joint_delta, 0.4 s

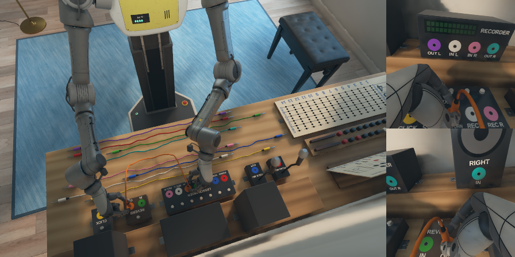R joints 22 20 -4 76 45 -52 25, 723 -272 73, 9 64 -76, 98 -20 -6, 8, tips 16 33 134, 18 66 135, 7 49 68, -11 46 61. L joints 31 14 -44 74 13 -41 81, 715 -7 73, 8 -62 -78, -97 -22 7, 6, tips 16 -35 134, 17 -67 135, 7 -47 70, -11 -45 63. Torso joints 854. Base. Camera 947 -97 1074, -44 16 -88, 28 96 4

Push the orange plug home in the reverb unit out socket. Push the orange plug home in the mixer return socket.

R494506504548485467533501t500501500i499502500m500499505r500497506 L509518494547508461516501t500501500i500500500m500500507r500502508 B500500500
